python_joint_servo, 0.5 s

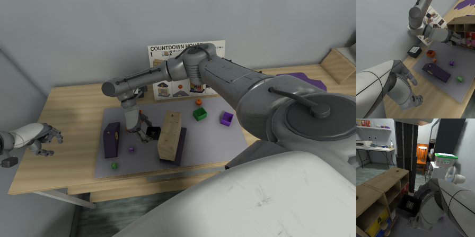R joints 64 31 -81 77 114 -93 -76, 496 -138 108, -31 -38 -87, -78 63 0, 45, tips 14 20 134, 26 80 135, 7 81 135, -11 46 61. L joints 69 69 -98 122 41 -28 46, 573 190 212, 0 0 -100, -67 74 0, 17, tips 15 -27 134, 16 -74 135, 7 -47 80, -11 -44 71. Torso joints 871. Base. Head -33 55. Camera 117 -38 758, 47 -32 -82, -55 -84 0
right.servo_j([1.117, 0.534, -1.410, 1.348, 1.995, -1.621, -1.331])
right.gripper.move(0.045)
right.move_thumb(0.014, 0.020, 0.134)
right.move_index(0.026, 0.080, 0.135)
right.move_middle(0.007, 0.081, 0.135)
right.move_ring(-0.011, 0.046, 0.061)
left.servo_j([1.209, 1.212, -1.718, 2.125, 0.717, -0.496, 0.803])
left.gripper.move(0.017)
left.move_thumb(0.015, -0.027, 0.134)
left.move_index(0.016, -0.074, 0.135)
left.move_middle(0.007, -0.047, 0.080)
left.move_ring(-0.011, -0.044, 0.071)
torso.move(0.871)
base.move(0.000, 0.000, 0.000)
head.move(-0.582, 0.962)

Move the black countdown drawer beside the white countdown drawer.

right.servo_j([1.092, 0.553, -1.398, 1.344, 2.016, -1.630, -1.352])
right.gripper.move(0.030)
right.move_thumb(0.014, 0.043, 0.129)
right.move_index(0.025, 0.069, 0.133)
right.move_middle(0.006, 0.069, 0.132)
right.move_ring(-0.011, 0.047, 0.061)
left.gripper.move(0.016)
left.move_middle(0.007, -0.046, 0.079)
